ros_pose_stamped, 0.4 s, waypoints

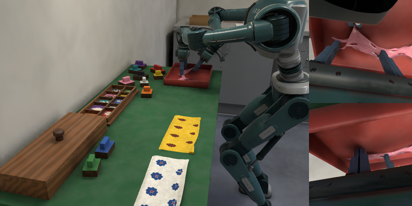R 389 -87 24, 54 6 -84, -9 100 1, 2. L 452 -65 19, 0 0 -100, 1 100 0, 94. Base. Camera 218 1477 490, 23 -89 -40, -97 -25 0
right_pose: {position: {x: 0.3887, y: -0.0872, z: 0.0239}, orientation: {x: -0.042, y: 0.958, z: 0.017, w: 0.282}}
right_gripper: {position: 0.0017}
left_pose: {position: {x: 0.4518, y: -0.0649, z: 0.0192}, orientation: {x: -0.006, y: -1.000, z: 0.000, w: 0.001}}
left_gripper: {position: 0.0937}
base: {forward: 0.0000, left: 0.0000, turn_left: 0.000}

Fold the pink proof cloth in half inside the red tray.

right_pose: {position: {x: 0.3784, y: -0.0930, z: 0.0235}, orientation: {x: -0.076, y: 0.969, z: 0.022, w: 0.235}}
right_gripper: {position: 0.0000}
left_pose: {position: {x: 0.4518, y: -0.0621, z: 0.0002}, orientation: {x: -0.004, y: -1.000, z: 0.004, w: 0.006}}
left_gripper: {position: 0.0931}
